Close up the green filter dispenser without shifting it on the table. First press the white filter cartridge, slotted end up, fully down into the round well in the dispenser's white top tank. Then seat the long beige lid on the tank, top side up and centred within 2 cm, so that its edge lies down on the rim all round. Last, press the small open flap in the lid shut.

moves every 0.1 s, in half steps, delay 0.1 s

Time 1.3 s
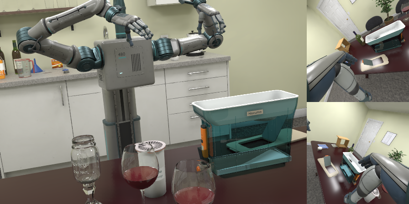C513 R485521627537593506575474439093t515490622i521603619m504605623r487605619l472601598e366513643 L562520684501600499429501571093t515510622i521397619m504395623r487394619l472398598e575534756

hold
Rt500498500i500502499
Rt500491498i500510495m500506497r500503499
Rt500482493i500518489m500516491r500511494l499506496
Rt500477486i500521484m500522484r500518489l498513490
Rt499482486i500518484m500520483r500524482l497519482
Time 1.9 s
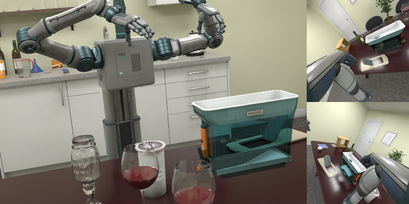C513 R485521627537593506575474439093t515482620i521613615m504611620r487609618l471603598e366513643 L562520684500600499429501571093t515510622i521397619m504395623r487394619l472398598e575534756

Rt499490489r500517485l497517482
Rt500496494m500506494
hold
hold
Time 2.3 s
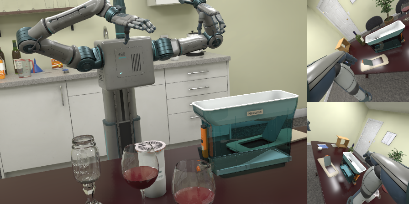C513 R485521627537593506575474439093t514463605i521630599m504631603r487632600l468623578e366513643 L562520684500600499429501571093t515510622i521397619m504395623r487394619l472398598e575534756

Lt500502500i500498499m500499500
Lt500509498i500490495m500494497r500497499l500499500
Lt498518493i500480488m500485491r500491495l499494496
Lt500522487i500475482m500479485r500480487l499489492
Lt502519486i500484486m500480485r500480485l498483485
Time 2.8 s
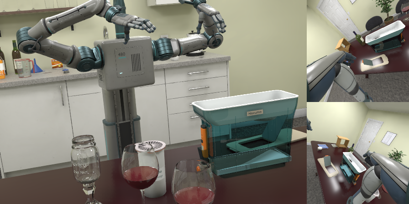C513 R485521627537593506575474439093t514463605i521631599m504632603r487632600l468624577e366513643 L562520684500600499429501571093t514522619i521383612m504385618r487389617l471395596e575534756

Lt500511489m500489490r500485487l498485484
Lt500505494i500497496m500493493r500494494
Lt499501497r500495495
Rt500501501i500498502m500499501r500499501l501499502 Li500499498l499497495
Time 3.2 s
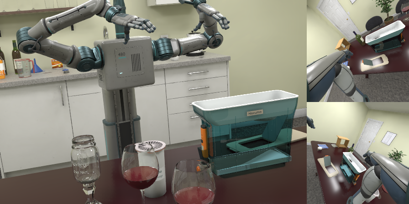C513 R485521627537593506575474439093t514463605i521631599m504632603r487632600l468624577e366513643 L562520684500600499429501571093t515537606i521371601m504370605r487371603l469379581e575534756

R500508488502504499500t501509508i500487511m500488511r500488510l504491511 Lt500500499r500497497
R500520469503512498500t501511510l503491511
R502538445505520497500t500511508i500487510m500488510r500488510l503490511
R504552425507528496500t500508504i500494504r500496503l501496504
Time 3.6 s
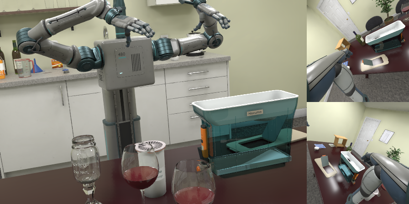C513 R485523622538592505570474434093t515471613i521619609m504622612r487622608l471616587e366513642 L562520684500600499429501571093t515537605i521370599m504368603r487368599l468376576e575534756

R505558412509534495500i500496503m500495504r500496503l501496504
R503562409509536495500t500502501i500498502m500497502r500496503
R504560411509536495500
R504560411509536495500t500501500
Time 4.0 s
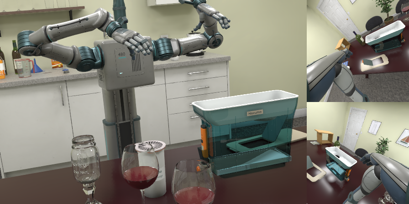C513 R486536604542591501551478417093t515478617i521614613m504616617r487616613l472611591e367516640 L562520684501600499429501571093t515537605i521370599m504368603r487367599l468376576e575534756

R504562411509534495500t500502500
R503562409509534495500t500501501i500498501m500499501
R503560409509536495500t500501500i500500499m500499500
R504560411509536495500t500501500i500500499
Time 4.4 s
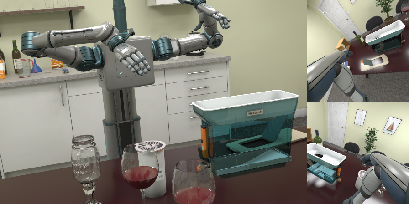C513 R487549584545589497527483405093t515479617i521613614m504615617r487615614l472611592e373516635 L562520684501600499429501571093t515537605i521370599m504368603r487367599l468376576e575534756

R504560411509536495500e544512468
R504560411509536495500m500501500
R504562411509536495500
R504562411509536495500i500500501
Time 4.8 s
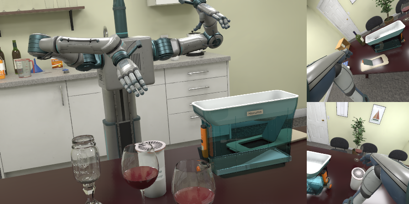C513 R487563564547588491501489401093t515480617i521613612m504615617r487615614l472611592e382518629 L562520684501600499429501571093t515537605i521370599m504368603r487367599l468376576e575534756

R506560410509536495500
R506558410509536495500
R504560411509536495500
R504560411509536495500
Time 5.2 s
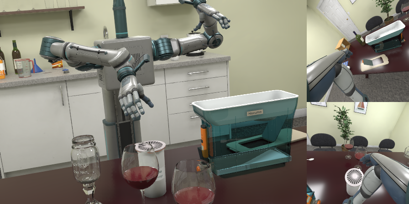C513 R488574547547587486478496403093t515480617i521614613m504615617r487615614l472611592e396522622 L562520684501600499429501571093t515537605i521370599m504368603r487367599l468376576e575534756

R504552422507530496500
R504540441505524497500
R504522465502516499500
hold
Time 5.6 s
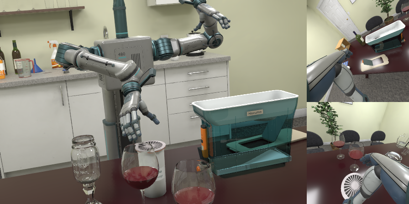C513 R489586530545587481456503410093t515480617i521613613m504615617r487615614l472611592e412529619 L563520684501600499429501571093t515537605i521370599m504368603r487367599l468376576e575534756

R501500497499502498500
hold
Ri500498501m500498501r500499501l500499501
R502506503t500502501i500497501m500499500r500498501l500498502
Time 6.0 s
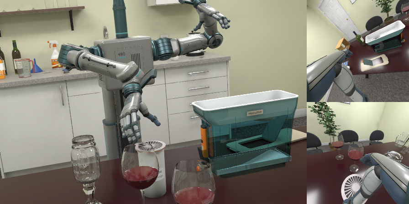C513 R489587529546587480455503411093t515480617i521613613m504615617r487615614l472611592e414530619 L562520684501600499429501571093t515537605i521370599m504368603r487367599l468376576e575534756

R506516506t500509503i500494502m500497501r500498501
R510530508t500503501i500498501m500499500
R512540512t500508503i500496502m500497501
R511544510t500513503i500494502m500496501
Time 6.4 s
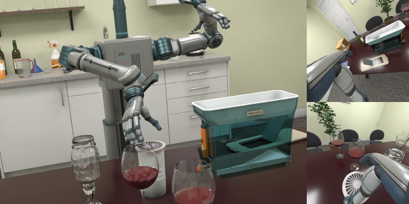C513 R491591530546587479454503411093t515486618i521609615m504613618r488613615l472609593e415532619 L562520684500600499429501571093t515537605i521370599m504368603r487367599l468376576e575534756

R507540503t501516504i500492503m500495502
R503536501t500493498i500504498m500501500
R502534499m500503500
R502530499t498484495e503520501
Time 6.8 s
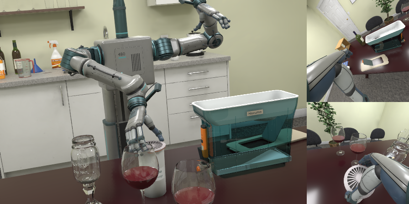C513 R492600531546586480455503411093t516492621i521606616m504610619r488613615l472609593e416535618 L562520684500600499429501571093t515537605i521370599m504368603r487367599l468376576e575534756

R502524499t499493498i500503499e503522498
R500514500t500498499e502510499
hold
hold
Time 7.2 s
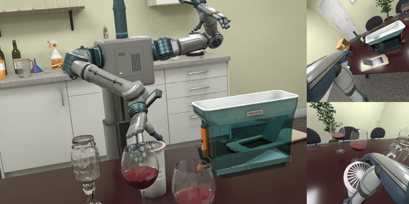C513 R492604531546587480455503411093t515482618i521611614m504613619r488613615l472609593e417539618 L562520684500600499429501571093t515537605i521370599m504368603r487367599l468376576e575534756

R500500500
Rt500500501i500499501m500498501
Rt500505503i500495503m500495503r500496503l500496503
Rm500495503
R500498500i500494503m500495503r500495503l500491506
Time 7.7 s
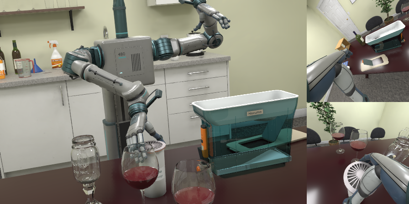C513 R492604531546587479455503411093t515483619i521610616m504611620r488613615l472608594e417539618 L562520684500600499429501571093t515537605i521370599m504368603r487367599l468376576e575534756

Ri500498501m500495502r500493502
Ri500500499m500494501r500493502
Rt500503501i500501499m500495500r500496501l500497502
Rt500504501m500495500r500494500l500497502
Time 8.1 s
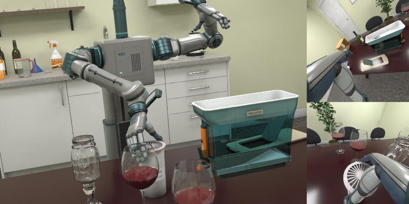C513 R492604531546586479455503411093t515487621i521607617m504605623r488606619l472600599e417539618 L562520684500600499429501571093t515537605i521370599m504368603r487367599l468376576e575534756

Rt500504501i500502499m500495500r500495500l500497502
Rt500503500m500494500r500495500l500496502
Rt500506500m500499500r500494500l500496502
Rt500505501i500499500m500499500r500501500l500502499
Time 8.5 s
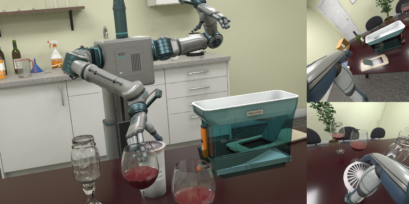C513 R492604531546586480455503411093t515492622i521609616m504599623r488599619l472596602e417539618 L562520684500600499429501571093t515537605i521370599m504368603r487367599l468376576e575534756

Rt500510502i500496502m500497501
Rt500515502i500493502m500493501
Ri500494502m500494501r500499501
Ri500494502m500492500r500495501
Ri499496502l500499500
hold
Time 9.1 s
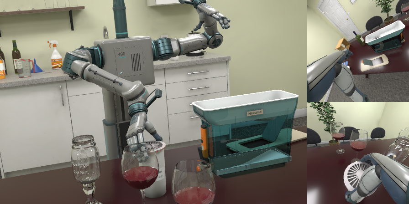C513 R492604531546586480455503411091t515496622i522605617m504599623r487599620l472597601e417539618 L562520684500600499429501571093t515537605i521370599m504368603r487367599l468376576e575534756

Rt499514502
hold
hold
R500498500 L498502497t500499500i500501501m500501501r500501501l500501502
R500488500 L495510480497498502500t501491508i500512511m500512511r500512511l503509512
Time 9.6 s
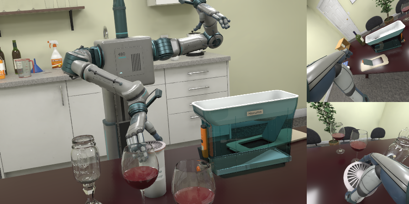C513 R492604531546586480455503411091t515496622i521605618m503598622r487597620l472596601e417539618 L562520684500600499429501571093t515537605i521370599m504368603r487367599l468376576e575534756

R500474500 L491520459496498505500t500489510
R499456505 L485530437493496507500t500488509i500512510m500513510r500513510l503510511
R499450517 L479538419489494509500m500506504r500507505l501505505
R494456541 L475544412487494510500i500505504m500506504r500505504l501504504
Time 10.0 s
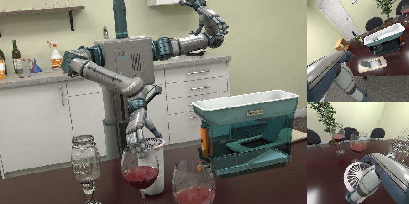C513 R492600531546586480455503411091t514495622i521605618m503598622r487597620l472596601e416536618 L560524675497600496428500569093t515527614i521381609m504379613r487379610l471385588e576533752

R489474567 L475544410486494511500r500503502
R488488587 L475544410486492511500
R488494596 L475544410487492510500t500498499
R488496599 L475546410487492510500t500499500i500502500m500501500
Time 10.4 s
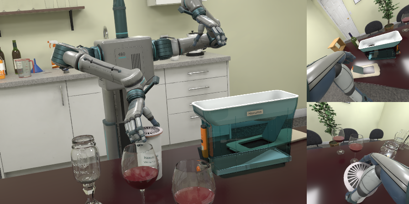C513 R490594544546586479454503411091t514495622i521605618m503598622r487597620l472596601e407528619 L555534655490599488424500566093t515522616i521386613m504385617r487384613l472389591e578533742

R488500592e463486508 L477544409486494511500t500494502i500504501m500502500
R491510569 L477544409486494511500t500499501i500500499m500499500
R495522545 L477546409486492511500i500498500m500499500
R498530520 L476546407486492511500
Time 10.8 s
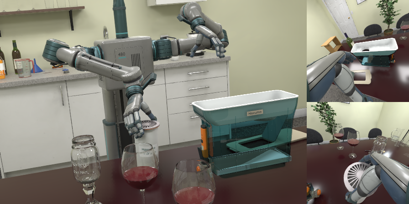C513 R488595563546586479454502411091t514495622i521605618m503598622r487597620l472596601e399525621 L550543634483596479421500562093t515518617i521389614m504386617r487385613l472389592e579535729

R500534507 L476546407487492510500i500499500
R498526501501500502500 L477544409487492510500e488524435
R499516503 L476544411487492510500e485532434
R501508502t500515501i500497501m502494501r501499500 L480536428488494507500
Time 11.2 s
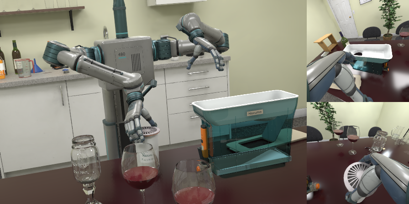C513 R488601565546586479454503411091t514495622i521605618m503598622r487597620l472596601e400527620 L545552616478593471418499558093t515520617i521386613m504385617r487385613l472389592e577538715

R499504503 L486524450490496506500
L494512475
R498500501
hold
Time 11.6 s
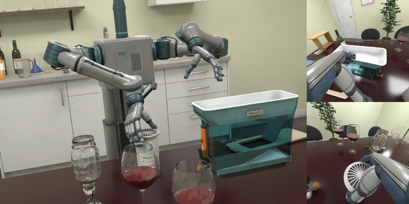C513 R488604565546587479454503411091t514496622i521606618m504599623r487597619l472596601e400528620 L542559601473589464417498555093t515520617i521386613m504385617r487385613l472389592e575542706

hold
R501502502t500510502i499497501m500494501l500499501
Rt500503500i500499500m500498500r500499500l500500501
R500500500t500499500i500501499m500501500r500501500l500501499
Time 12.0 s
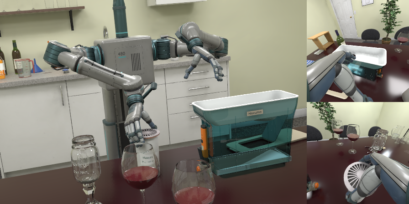C513 R487604565546587479454503411091t514496622i521606618m504599623r487597619l472596601e400528620 L542559601474589463416498555093t515520617i521386613m504385617r487385613l472389592e575542706

Rt500497500i500503498m500503500r500503500l500504498 L500500500
Rt500495500i500505497m500505500r500505500l500506496
Rt500490497i500509495m500512497r500513497l500506496
Rt501491496i500504498m500512496r501513496
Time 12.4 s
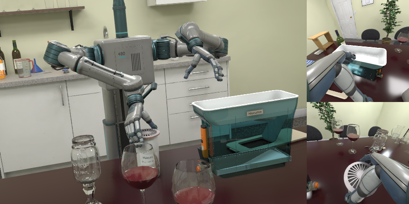C513 R487604565545587479454503411093t514492622i521609616m504602623r487601619l472600599e400528620 L542559601474589463416498555093t515520617i521386613m504385617r487385613l472389592e575542706

R501500502t501495498i500499502m500506498r501511496l500503498
Ri500495504m501500500r500503499l500503498
Rm500498501r500498501
Ri500497501
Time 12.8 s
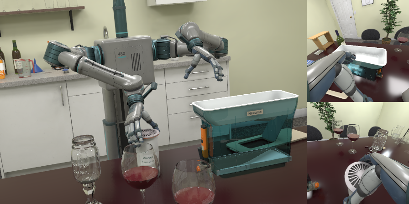C513 R488604565545587479454503411093t515484619i521611615m504612620r488614615l472605596e400528620 L542559601474589463416498555093t515520617i521386613m504385617r487385613l472389592e575542706

Rm500499500
Rr500499500
R500498500t500498499i500504497m500504497r500504497l500505496 L496500498
R500482500t498495498i500505496m500505497 L481502488
R500460500t498496497 L462504476
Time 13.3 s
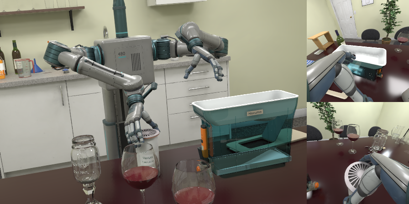C513 R488603565545587479454503411093t515484619i522609616m504611620r488612616l472607595e400528620 L541559601474589463416498555093t515520617i521386613m504385617r487385613l472389592e575542706

R495440499 L442508463e476500445
R488426500500498500500t501499499i500501500 L423510451e462500427
R467432499 L414510447e453498423
R443446495500496500500 L413508445e447496425
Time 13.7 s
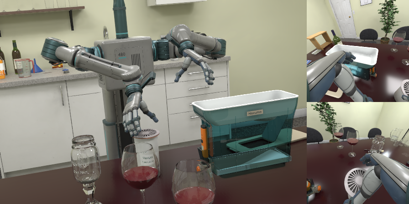C513 R487592565545587479455502411093t514481617i522614612m504615617r488615614l472611591e397523622 L529561593473589464417498555093t515520617i521386613m504385617r487385613l472389592e569542695

R417464494500494500500 L414514447e443498429
R400474493500492500500 L415516449e440498436
R393478493502492499500 L418524449e439502441
R393480493502492499500 L421530452e434508446
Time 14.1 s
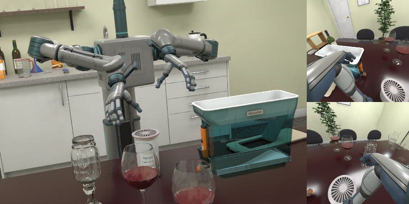C513 R470582564546587481458502409093t515480617i522614613m504615617r488615614l472611591e379521629 L511563582474589464416498555093t515520617i521386613m504385617r487385613l472389592e557541680

R395478494500492500500 L428540455e438512456
R395478494500492500500 L432552457e440514464
R395478494500494500500 L436562460e437520466
R394480492500494500500 L440566464e437526470
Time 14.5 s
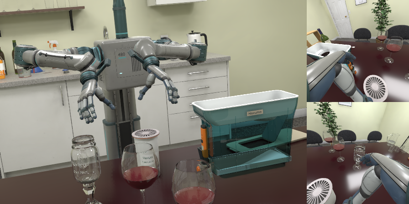C513 R447577563548586484464503407093t515480617i522614613m504615617r488615614l472611591e359530642 L494572572474589464416498555093t515520617i521386613m504385617r487385613l472389592e542543669

R393478493500492500500 L452558471e447524478
R397478492500492500500 L469544479
R417484494501494502500 L485522491
R441488496501496502500 L496506498
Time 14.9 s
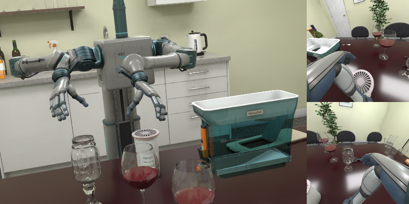C513 R424573561549586487469503405093t515480617i522614613m504615617r488615614l472611591e348542656 L484584565474589464416498555093t515520617i521386613m504385617r487385613l472389592e531548664

R470492497
hold
hold
R500500500
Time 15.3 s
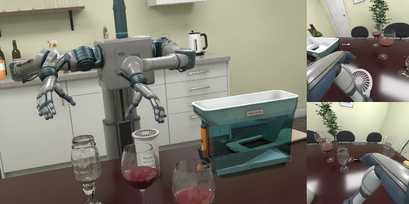C513 R416571561549587488471503404093t515480617i522614613m504615617r488615614l472611591e347545659 L483585565474589463416498555093t515520617i521386613m504385617r487385613l472389592e530548664

L500502500t500498501i500503502m500502502r500502502l500502502
L502514499t500495501i500503501m500502500
L502530499t500498500i500502501m500502501
L502544496t500495501i500503501m500502500
L502552496t500490503i500506502m500503501e497526502
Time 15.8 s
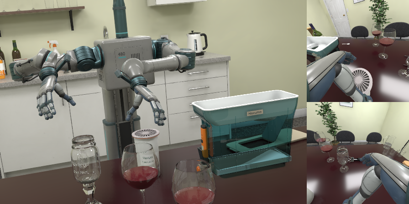C513 R416571561548587488471503404093t515480617i522614613m504615617r488615614l472611591e347545659 L483588565474589463416498555093t515516618i521389614m504387618r487386615l472391593e530549664

L500552500t501484504i500508503m500505501
R500500500 L498544501t500503499i500498499m500499500
L500534500t500510498
L501526502t499513497i500494498
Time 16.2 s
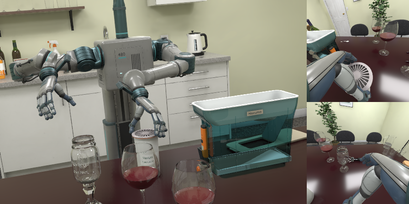C513 R416571561548587488471503404093t515480617i522614613m504615617r488615614l472611591e347546659 L483599564474589463416498555093t516507621i521395617m504391619r487387615l472391593e529553665

L500512500t500506498
L500504500t500501499
hold
hold
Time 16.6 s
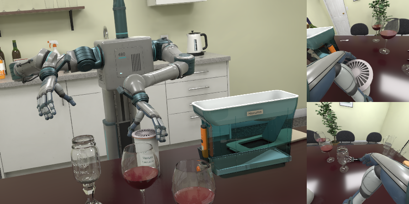C513 R416571561548587488471503404093t515480617i522614613m504615617r488615614l472611591e347546659 L484602564474589463416498555093t515518618i521389615m504387618r487387615l472391593e529554665

Lt500495503i500505503m500504503r500508504l500504503
hold
Li500505503m500505503l500507505
Li500500499m500506502r500505501l500507504
Li500500499m500506502r500504500
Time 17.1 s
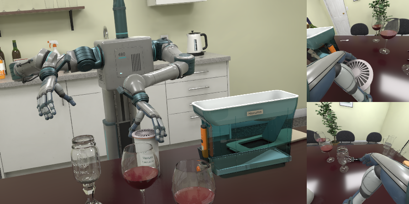C513 R416571561548587488471503404093t515480617i522614613m504615617r488615614l472611591e347546659 L484602564474589463416498555093t515513620i521392617m504391621r487394619l472395596e529554665

Lt500498501m500505501r500506500l500503502
Lt500496501i500499499m500504500r500505500l500499500
Lt500496501i500498499m500501500r500506500l500499500
Lt500496500r500500501l500501500
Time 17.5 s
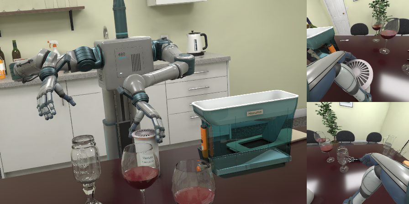C513 R416571561548587488471503404093t515480617i522614613m504615617r488615614l472611591e347546659 L484602564474589463416498555093t515511621i522391616m504397623r487400619l472400600e529554665

Lt500496500i500498499r500499500l500503502
Lt500494500r500498500l500501501
Lt500494500l500499500
Lt500499500i500499499m500501500r500499500
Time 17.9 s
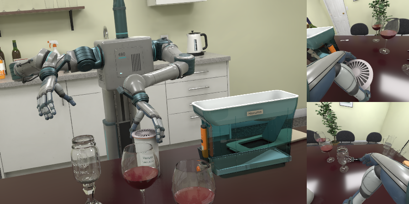C513 R416571561548587488471503404093t515480617i522614613m504615617r488615614l472611591e347546659 L484602564474589463416498555093t515504622i522389614m504396623r487399619l472401600e529554665

Lt500495501i499502501m500504501
Lt500489501i499505502m500506501
Lt501484501i499506503m500507501
Li500505502m500506501r500502501
Lt500485501i500505502m500508501r501505501l500501500
Lt500486501r501506501
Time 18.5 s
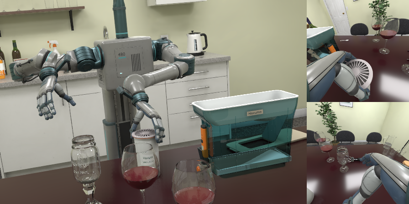C513 R416571561548587488471503404093t515480617i522614613m504615617r488615614l472611591e347546659 L483602564474589463416498555092t515501622i521392616m504397623r487398619l472401600e529554665

hold
Lm501507501r500502501
Lt499485501r500499500
hold
L500498500i500503501r501503501
L500488500
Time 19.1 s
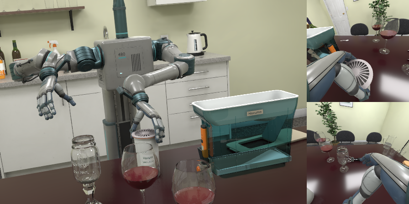C513 R416571561548587488471503404093t515480617i522614613m504615617r488615614l472611591e347546659 L484602564474589463416498555091t515502622i521393616m504398623r487399619l472402600e529554665

L502474499
L502450499e503484498
L501428502e507478500
L499404503e506464499
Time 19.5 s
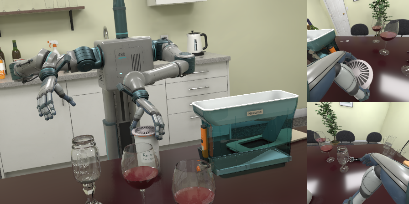C513 R416571561548587488471503404093t515480617i522614613m504615617r488615614l472611591e347546659 L484597564474589463416498555091t515502622i521393616m504398623r487399620l472402600e530553665

L501388502e499456494
L500384500
L500384500
L500384500e486452497
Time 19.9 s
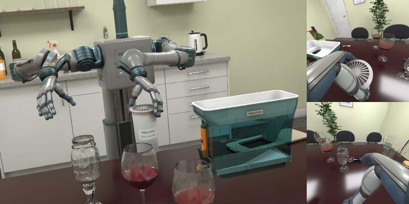C513 R416571561548587488471503404093t515480617i522614613m504615617r488615614l472611591e347545659 L484575564473589463416498555091t515502622i521393616m504398623r487399620l472402600e530544664

L501384502
L505390501500498500500
L510394501499498498500e479450501
L523406503499498498500e488462503
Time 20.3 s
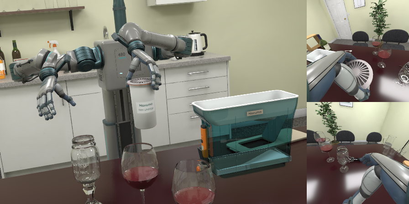C513 R416571561548587488471503404093t515480617i522614613m504615617r488615614l472611591e347546659 L484551564473589463416498555091t515502622i521393616m504398623r487399620l472402600e527532664

L535422504500496500500t501485501i499502501
L550436505500494500500
L563448504499492498500
L579462506500490500500e528490511
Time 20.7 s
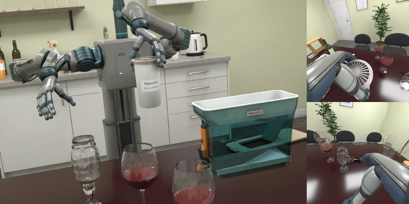C513 R416571561548587488471503404093t515480617i522614613m504615617r488615614l472611591e347546659 L491534565475589463415498552091t515502622i521393617m504398623r487399620l472402600e526525665

L587476508500488500500
L601490509500488500500
L606496508500488500500e549506519
L610500508500486500500t499485501e544512518
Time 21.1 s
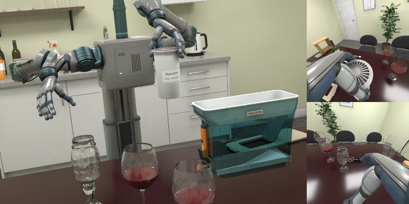C513 R416571561548587488471503404093t515480617i522614613m504615617r488615614l472611591e347546659 L507529565478589460411498546091t516502622i521393617m504398623r487399620l472402600e534523668

L610500508500486500500e540508520
L608498509501486497500e536504520
L609498511501486497500e532502518
L608498509500486500500e528502518
